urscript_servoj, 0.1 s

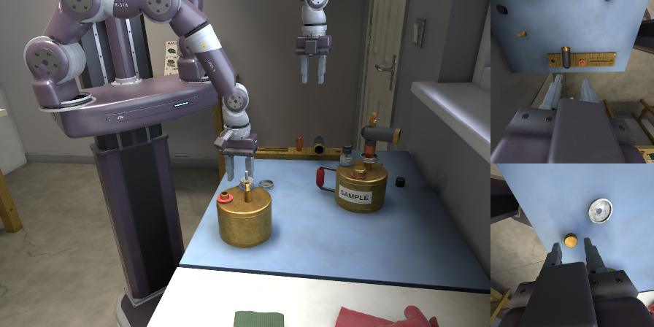R joints -57 40 42 72 1 26 -71, 288 158 52, 0 0 -100, 80 60 0, 45. L joints 53 -1 39 97 1 46 -112, 267 460 271, 1 -1 -100, -85 -52 0, 39. Torso joints 791. Base. Camera 997 -320 486, -74 52 -42, 59 80 -5
servoj([-0.9873, 0.6947, 0.7389, 1.2544, 0.0092, 0.4541, -1.2349]) # right
rq_move(132) # right
servoj([0.9244, -0.0215, 0.6725, 1.6876, 0.0174, 0.8030, -1.9567]) # left
rq_move(150) # left
set_torso([0.791])
set_base([0.000, 0.000, 0.0000])

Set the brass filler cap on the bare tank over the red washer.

servoj([-0.9869, 0.6988, 0.7435, 1.2529, 0.0119, 0.4414, -1.2365]) # right
servoj([0.9228, -0.0228, 0.6728, 1.6889, 0.0135, 0.8016, -1.9523]) # left
